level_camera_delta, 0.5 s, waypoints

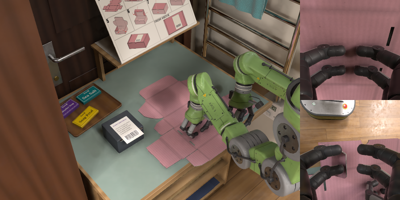R 291 1091 933, -8 92 -38, -74 -31 -59, 22, tips 18 -19 131, 18 19 131, -18 19 130, -18 -18 130. L 140 1143 963, 0 100 1, -78 0 -62, 14, tips 18 16 127, 18 -14 127, -18 -14 127, -18 14 127. Base. Camera 1140, -3 71 71, 100 4 0

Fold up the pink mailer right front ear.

R481536486507500491499t500501499i500500500m500500501r500500499 L501508498499500499507t500503503i500496503m500497502r500504503 B500500500
